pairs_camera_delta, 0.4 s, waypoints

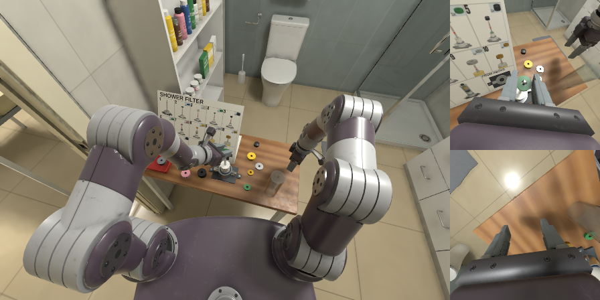R 319 62 843, 0 56 83, -64 64 -43, 64. L 2 1 744, 58 -10 81, 68 61 -41, 31. Base. Head 0 56. Camera 825, 0 -56 -83

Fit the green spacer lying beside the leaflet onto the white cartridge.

R: position x=+0 y=+0 z=+0 | L: position x=-1 y=+5 z=+7 grip=-10 | head pan=+0.1 tilt=-0.1
